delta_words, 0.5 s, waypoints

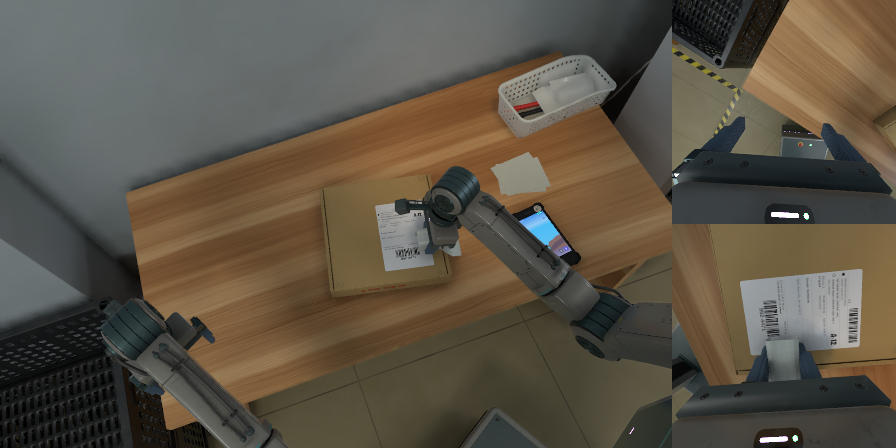R 101 1090 504, -18 98 -2, -10 0 99, 35. L -357 949 220, 0 100 0, 67 0 74, 110. Camera 1904, -8 89 45, 100 9 0

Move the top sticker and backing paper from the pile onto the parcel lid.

R down 6 tipaway 0 close 4 L right 0
